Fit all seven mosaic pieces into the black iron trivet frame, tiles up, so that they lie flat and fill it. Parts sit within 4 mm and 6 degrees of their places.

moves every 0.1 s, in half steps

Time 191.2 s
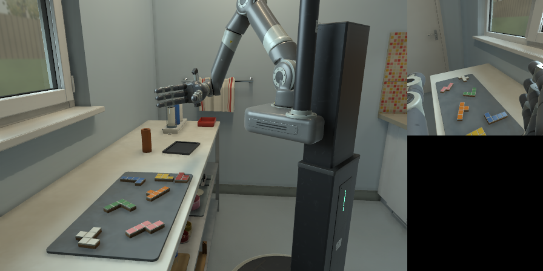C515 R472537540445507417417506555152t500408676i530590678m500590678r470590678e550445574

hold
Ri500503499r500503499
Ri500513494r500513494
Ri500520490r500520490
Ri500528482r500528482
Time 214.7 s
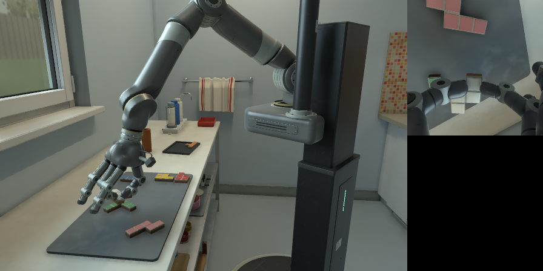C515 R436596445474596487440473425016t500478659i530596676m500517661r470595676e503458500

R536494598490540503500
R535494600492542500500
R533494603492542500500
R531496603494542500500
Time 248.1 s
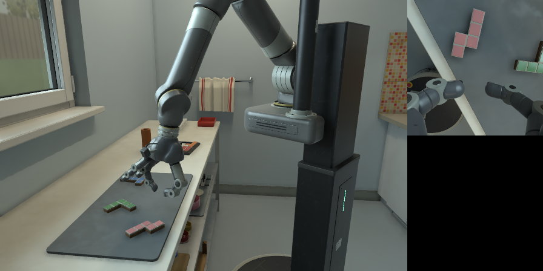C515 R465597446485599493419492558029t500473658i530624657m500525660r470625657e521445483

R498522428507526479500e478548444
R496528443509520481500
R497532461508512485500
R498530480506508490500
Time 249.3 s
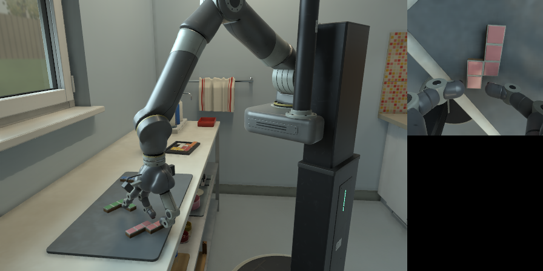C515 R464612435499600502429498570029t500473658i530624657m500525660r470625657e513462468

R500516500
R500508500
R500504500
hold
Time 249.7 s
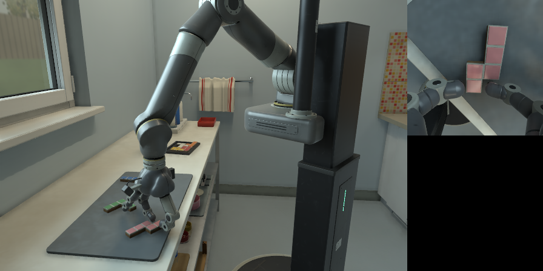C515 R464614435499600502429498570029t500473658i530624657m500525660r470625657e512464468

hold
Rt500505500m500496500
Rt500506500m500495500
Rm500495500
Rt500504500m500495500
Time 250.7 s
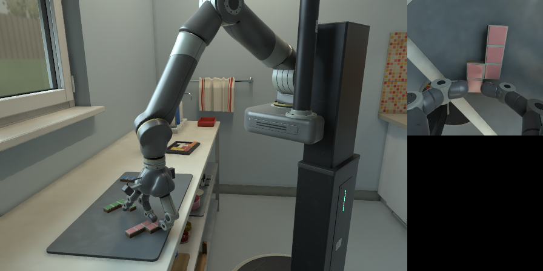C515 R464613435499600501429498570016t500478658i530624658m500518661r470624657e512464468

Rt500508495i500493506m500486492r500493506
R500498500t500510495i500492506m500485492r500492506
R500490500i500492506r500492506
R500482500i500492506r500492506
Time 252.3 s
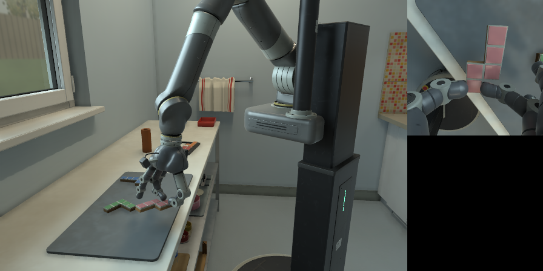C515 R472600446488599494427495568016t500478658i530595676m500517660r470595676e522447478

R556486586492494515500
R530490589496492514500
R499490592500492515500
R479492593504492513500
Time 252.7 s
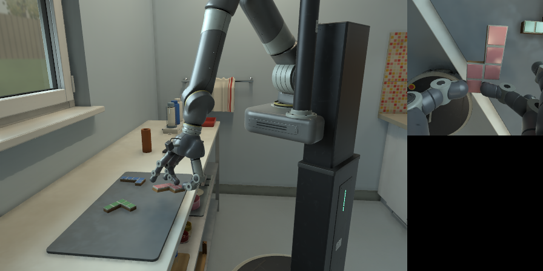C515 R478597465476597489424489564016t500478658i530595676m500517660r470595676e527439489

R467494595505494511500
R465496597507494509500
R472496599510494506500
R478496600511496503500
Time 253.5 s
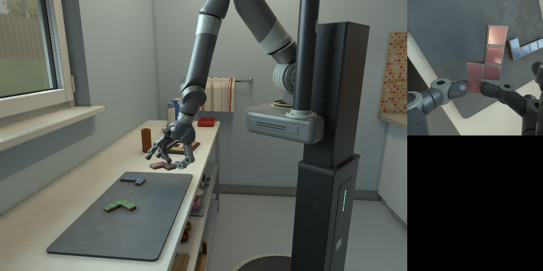C515 R468596510469595499420475555016t500478658i530595676m500517660r470595676e523437509

R502498601510498499500
R508500602510498499500
R514500602510498499500
R520500600510496497500
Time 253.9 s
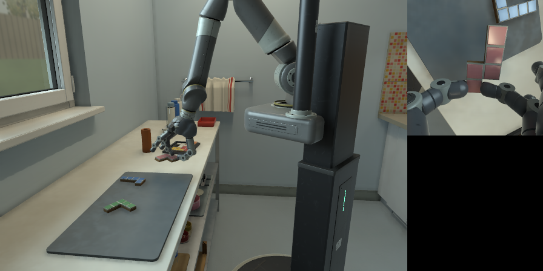C515 R469596533470595505419471551016t500478658i530595676m500517660r470595676e523437520

R524498599510496497500
R530500598510498497500
R534500596510498497500e507502533
R539500595510496497500
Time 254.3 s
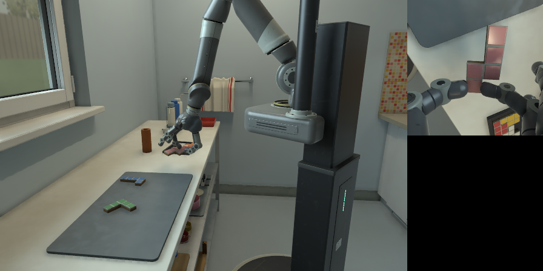C515 R475596555471595511417470547016t500478658i530595676m500517660r470595676e525437531

R545502593511496495500
R550502590511494495500
R549502586509494495500
R544504587509494493500
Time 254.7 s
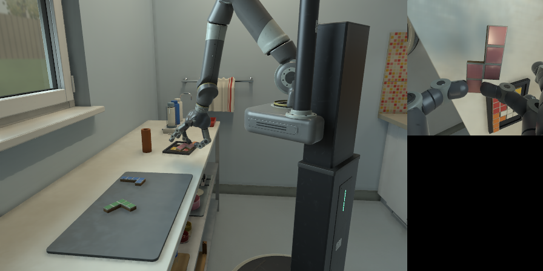C515 R486597576474595517414469540016t500478658i530595676m500517660r470595676e527438539

R528506585506492492500
R505506569504494493500
R485504556503496495500
R476502548501498496500
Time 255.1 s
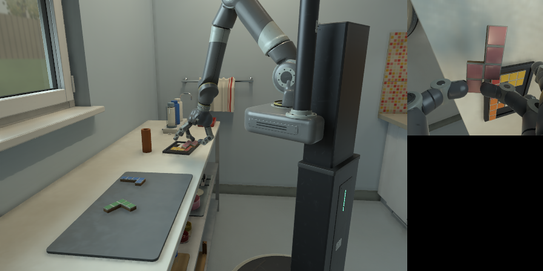C515 R488598592478596519410472535016t500478658i530595676m500517660r470595676e533441555

R472502554499498496500e538524576
R463504569498496494500e533536578
R453508576496494493500e525548580
R446510582493494491500e519562582
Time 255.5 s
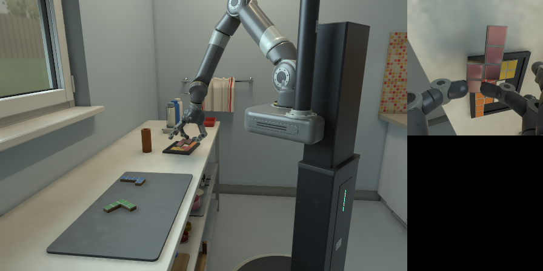C515 R479599606483597517408478533016t500478658i530595676m500517660r470595676e540449572

R445512584491494490500e510572578
R446514580488494489500
R446516574488494487500
R453520561488494487500
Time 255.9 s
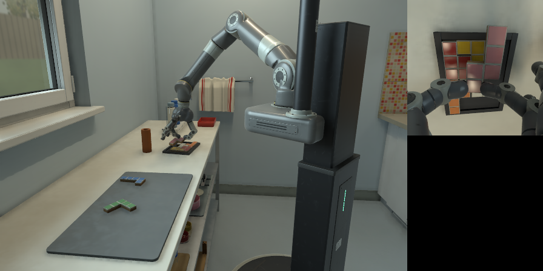C515 R467603624492599507405490530016t500478658i530595676m500517660r470595676e539467588

R460524549486496487500
R474524532489498491500
R488522516496498495500
R497514505
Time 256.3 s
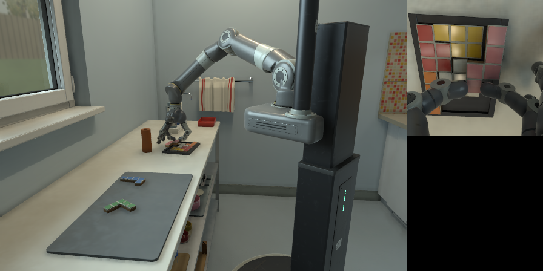C515 R461608631500600499404500528016t500478658i530595676m500517660r470595676e532482592

R500506500
hold
hold
R500500500500500500500
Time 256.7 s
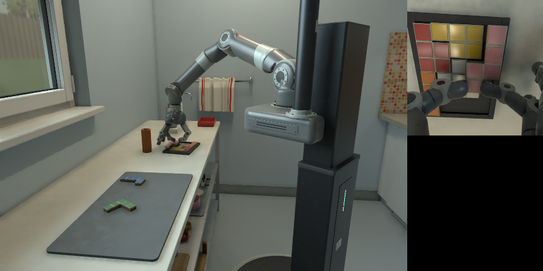C515 R461609631500600500404500528016t500478658i530595676m500517660r470595676e531482592

R499502502498500501500
R499506502
R501510502
R502512499
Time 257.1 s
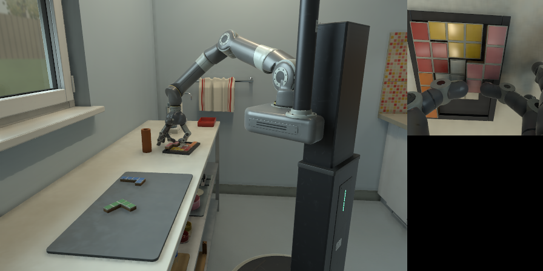C515 R461611631500600499404500528016t500478658i530595676m500517660r470595676e531484592

R504508499
R508506500
R506506500
R502510499
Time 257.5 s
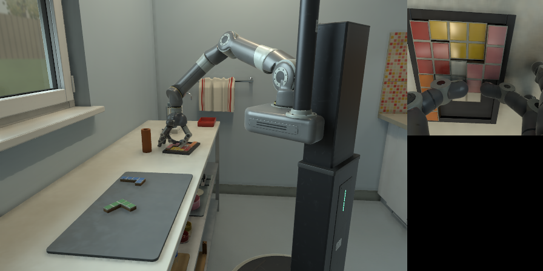C515 R462612631500600499404500528016t500478658i530595676m500517660r470595676e532485593

hold
hold
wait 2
R500500500
hold
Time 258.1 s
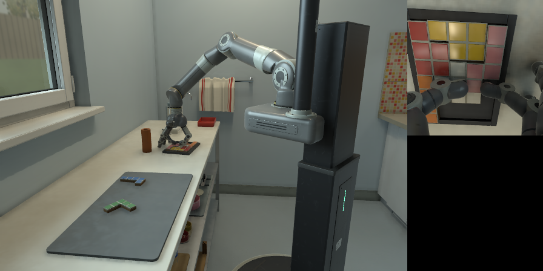C515 R462613631500600499404500528016t500478658i530595676m500517660r470595676e531485593

Rt500507497m500489495
Rt500503499m500496499
Rt500499500m500501500
Rt500497500m500502500
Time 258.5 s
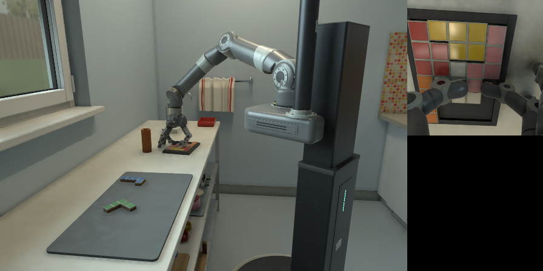C515 R462613631500600499404500528017t500478658i530595676m500518661r470595676e531485593

Rt500496500m500504500
Rt500497500i500509496m500504500r500508496
Rt500499500i500517491r500516491
Ri500521487r500517491
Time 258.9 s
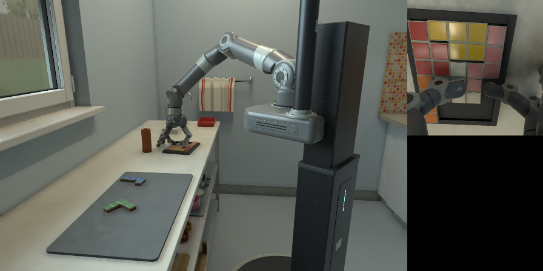C515 R462613631500600499404500528023t500475658i530606671m500522660r470605671e531485593

Rt500501500i500519487r500516490
Rr500513490
Ri500509493r500511491
hold
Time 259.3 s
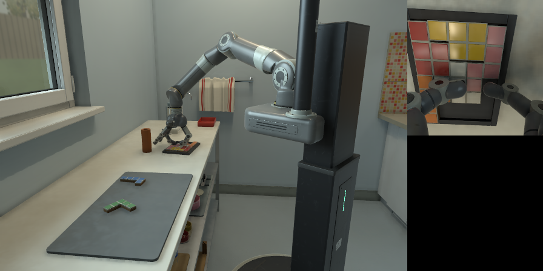C515 R462613631500600499404500528023t500476658i530622659m500522660r470621660e531485593

Ri500503497r500505496
R500496500t500497500m500503500
R500476500
R500452500i500504496
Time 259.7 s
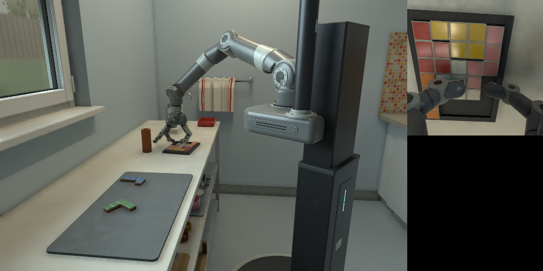C515 R462609631500600499404500528027t500474658i530621660m500524661r470624657e532484593

R501424498
R500404494501500502500
R502394487505502505500e535424476
R504396478509502508500
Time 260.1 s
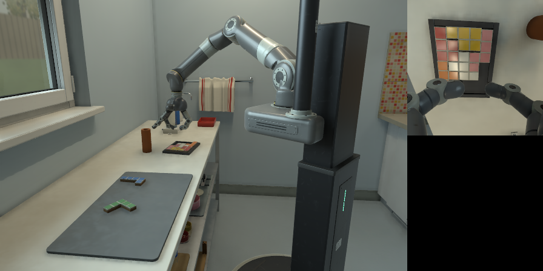C515 R462588629496600502404496528029t500473658i530622660m500525661r470624657e537469588

R504400463512502511500
R502408448513504515500
R504420432513506517500
R504432420513504515500
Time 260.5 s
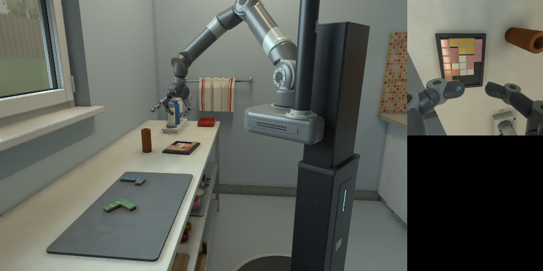C515 R463569616484598513407481530029t500473658i530622660m500525661r470624657e547448576

R502446410509504516500
R499456402506506515500
R499464401501506512500
R496470397499504511500
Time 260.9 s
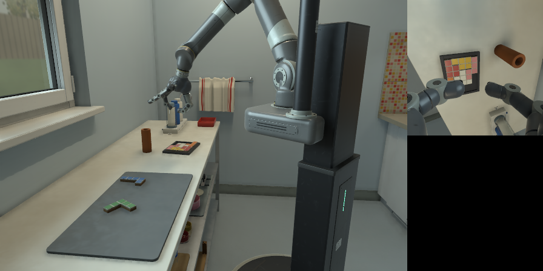C515 R463559595474595518411469533029t500473658i530622660m500525661r470624657e553433558

R494478398496504509500
R490482399493506506500
R488484398491506505500
R485488396488504503500
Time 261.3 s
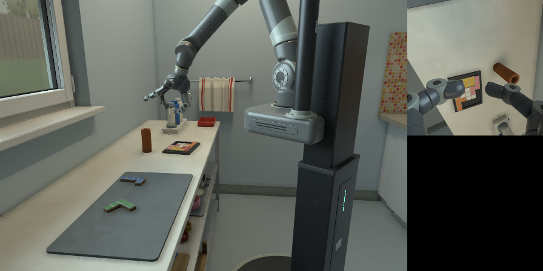C515 R461555571470594515414466539029t500473658i530622660m500525661r470624657e556427545

R485490396488504503500
R483492397490504503500e497492476
R479496398490504501500
R477498398488504501500
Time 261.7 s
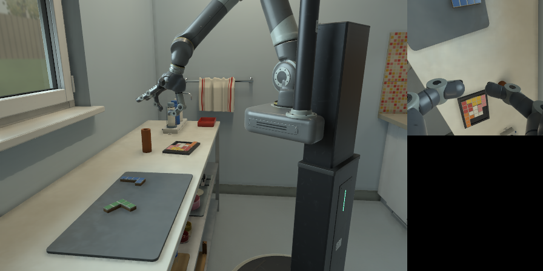C515 R457553548468594509416468544029t500473658i530622660m500525661r470624657e555425538

R475500399488504503500
R473502399490504503500
R472504400490504503500
R469506399488504501500
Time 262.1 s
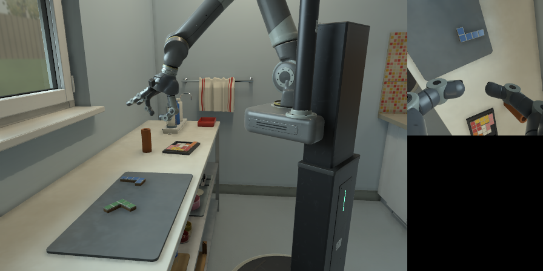C515 R451554525467594503419470550029t500473658i530622660m500525661r470624657e550425533

R468508401488504501500
R466510402490504501500
R462514403491504498500
R460518403491504496500
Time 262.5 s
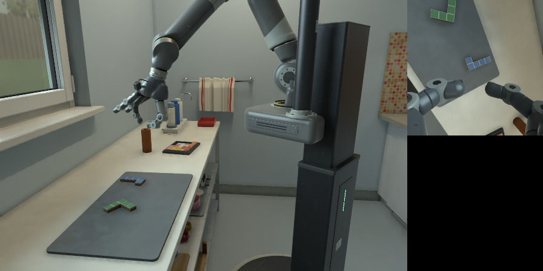C515 R443557503468595497420475555029t500473658i530622660m500525661r470624657e540429530

R461522405492506494500
R459526408495506491500e428540481
R457534408497504488500
R455542413498506484500
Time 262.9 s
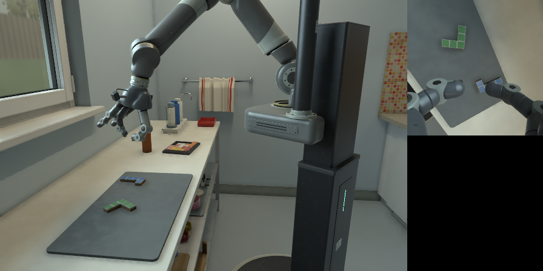C515 R434564482477597495421484559029t500473658i530622660m500525661r470624657e523438525

R457554421501506481500
R461566428503504480500
R470580444505504480500
R478590458505504482500
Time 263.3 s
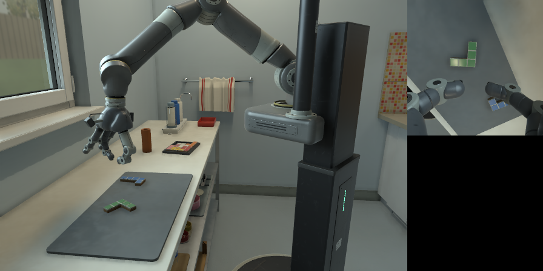C515 R427580467493600499422495562029t500473658i530622660m500525661r470624657e503456515

R485600475505502488500
R490600486502500493500
R496586495e466558491
R500566500e479540498
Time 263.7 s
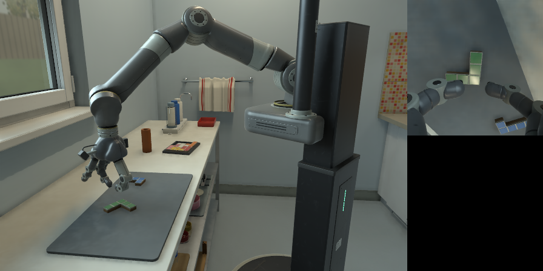C515 R425601464499600501422499562029t500473658i530622660m500525661r470624657e493473509

R502544499e489524499
R502526499501500502500e493514498
R500512500
hold
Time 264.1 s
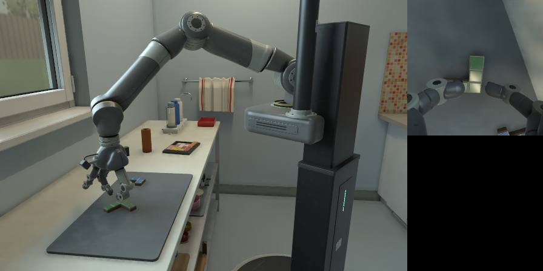C515 R425606464499600501422498562029t500473658i530622660m500525661r470624657e491477508

hold
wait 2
R499514502500502500500
R497528505
R499530502
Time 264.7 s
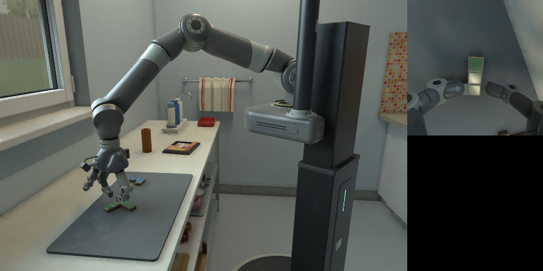C515 R425609465499600501422498563029t500473658i530622660m500525661r470624657e490479508

R501526502
R501516502
R501508502
R500504500
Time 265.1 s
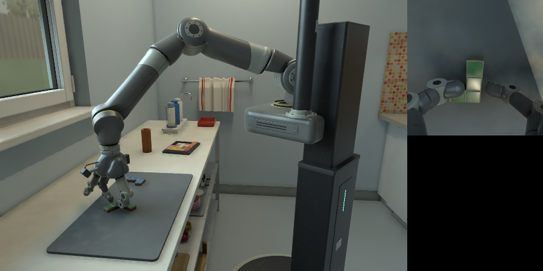C515 R425613465499600501422498563029t500473658i530622660m500525661r470624657e489482508

hold
hold
Rt500506500i500503497m500495500
Rt500507500
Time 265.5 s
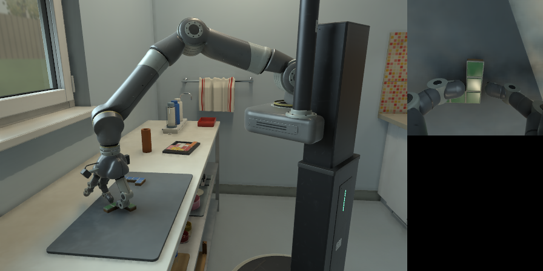C515 R425613465498600501422498563025t500475658i530622660m500523661r470624657e489482507

Rm500494500
Rm500494500
Rt500503500m500494500
Rt500498499m500499499
Rt500501498i500502498m500494496r500498502
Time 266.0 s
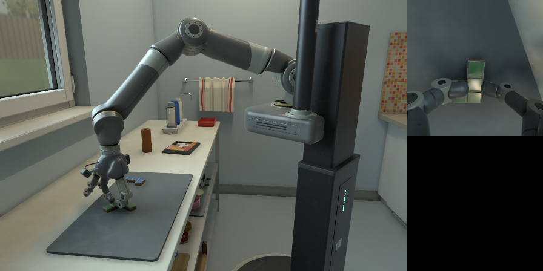C515 R425613465498600501422498563016t500479659i530621660m500518661r470624657e489482507

Rt500505496i500498501m500489493r500493506
R500498500t500508495i500495504m500486492
R500492500i500493505r500492506
R500482500t500510495i500495504m500485492r500492506
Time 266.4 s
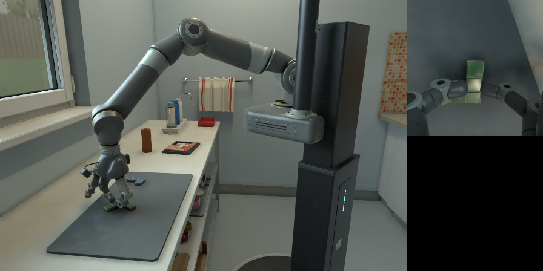C515 R425613465498600501422498563016t500478658i530613667m500518660r470618663e489481507

R501470502i500497502r500492506
R501462502i500499500r500492505
R500474500m500485493r500492505
R502492499i500501499r500492505
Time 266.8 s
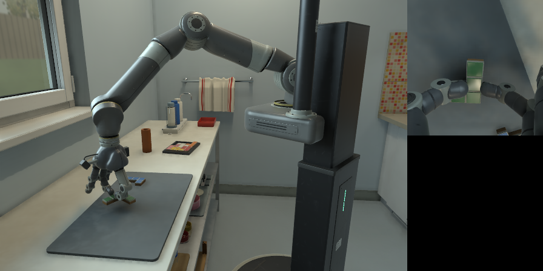C515 R425606465498600501422498563016t500478658i530605672m500517660r470608669e491477508

Rr500492505
R500498500m500485492r500492505
R500498500
hold
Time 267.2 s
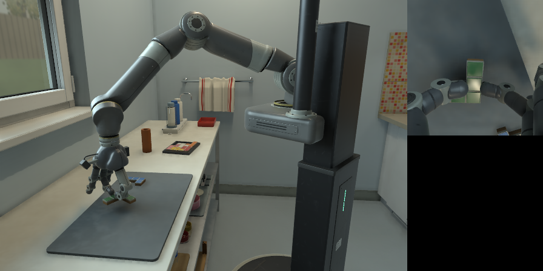C515 R425606465498600501422498563016t500478658i530603673m500517661r470599675e491477508

R500488500
R500466500
R505436505499500502500
R512414511496500507500
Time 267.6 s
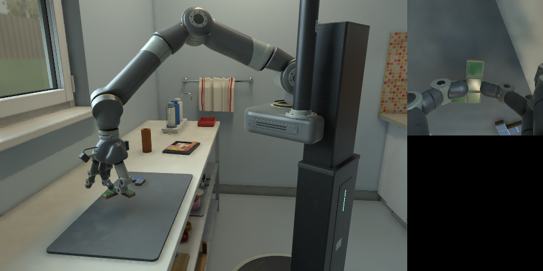C515 R425599465498600501422498563016t500478658i530603673m500517661r470598676e493471509

R522406527496498514500
R540416547495496520500e571402551
R550432561494496523500
R558448573495494520500
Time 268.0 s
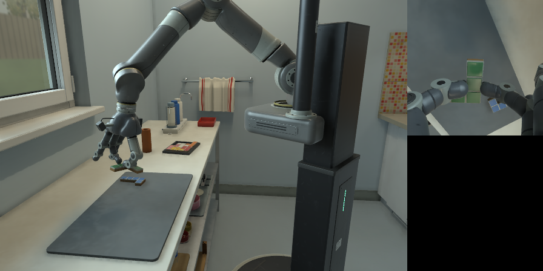C515 R432580475483598496422488562016t500478658i530603673m500517661r470598676e508450519

R560462579499494517500
R559472583502496514500
R558476586503496512500
R554482589504494507500
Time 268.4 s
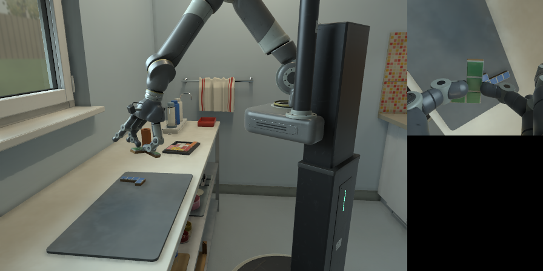C515 R445573493470595496422478558016t500478658i530603673m500517661r470598676e527435526

R551486592505494505500
R547488593509496504500
R545490593511496501500
R543492594510494497500
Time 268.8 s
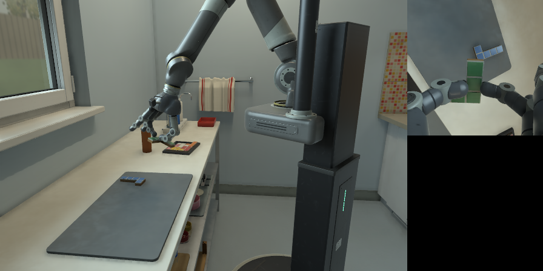C515 R456570514467594500420472553016t500478658i530603673m500517661r470598676e540429530

R539494599509496495500e539490535
R535496600510496497500e533492534
R530496599510496497500
R528498598510496497500
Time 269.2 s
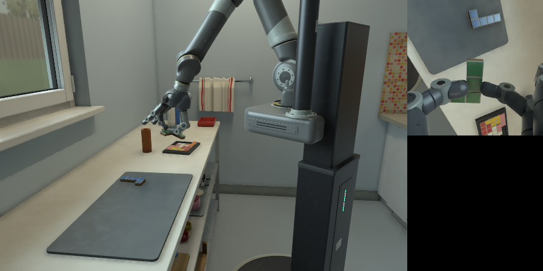C515 R463569536468595505418470548016t500478658i530603673m500517661r470598676e547427538

R523498602512496497500
R519500603512496497500
R517502603510496497500
R513502604510496497500
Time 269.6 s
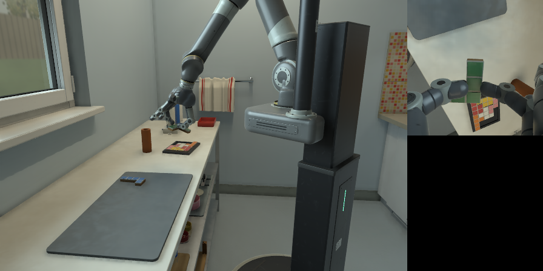C515 R468569559470595511415468542016t500478658i530603673m500517661r470598676e551428545

R509502606510496497500
R506506602509496495500
R500508604509496495500
R497508605509496495500
